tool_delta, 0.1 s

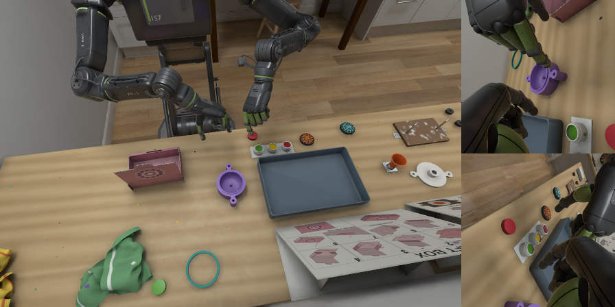R -47 623 450, 14 91 -39, 94 0 34, 50, tips 15 2 124, 15 91 125, 6 44 74, -10 40 66, -21 39 60. L 95 623 488, 32 91 -25, 63 0 78, 50, tips 15 -2 124, 15 -91 126, 6 -44 75, -10 -40 66, -21 -39 59. Base. Camera 749, 0 86 51, 100 0 0

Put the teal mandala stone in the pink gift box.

R500501500500500500499t500500500i500500500m500500500r500500500l500500500 L499500501500500500500t500500500i500499500m500500500r499500500l500500500 B493551500
